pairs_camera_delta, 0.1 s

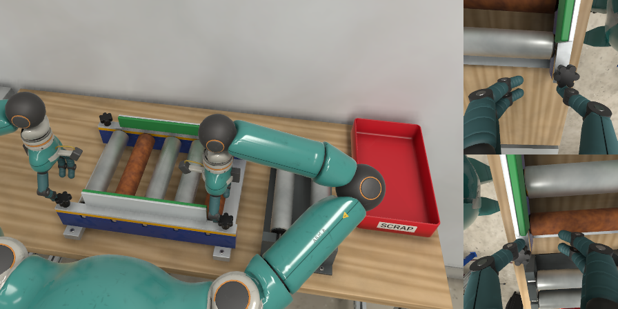R -30 115 968, -1 66 75, 16 -74 65, 52, tips 0 -34 145, 12 36 147, -12 36 147. L -407 71 1006, -1 67 74, -16 73 -66, 52, tips 0 34 145, 12 -35 147, -12 -35 147. Base. Camera 920, 1 -67 -74

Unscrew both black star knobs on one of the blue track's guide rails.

R: position x=+8 y=+9 z=-7 rotation rx=-0.1 ry=-0.1 rz=-0.3 grip=+12 thumb thumb_x=+0 thumb_y=-12 thumb_z=+1 index index_x=+0 index_y=+0 index_z=+0 middle middle_x=+0 middle_y=+0 middle_z=+0 | L: position x=+7 y=+7 z=-7 rotation rx=+0.0 ry=-0.1 rz=+0.0 grip=+9 thumb thumb_x=+0 thumb_y=+9 thumb_z=+1 index index_x=+0 index_y=-1 index_z=+0 middle middle_x=+0 middle_y=-1 middle_z=+0 | base forward=+0 left=+0 turn_left=+0.0
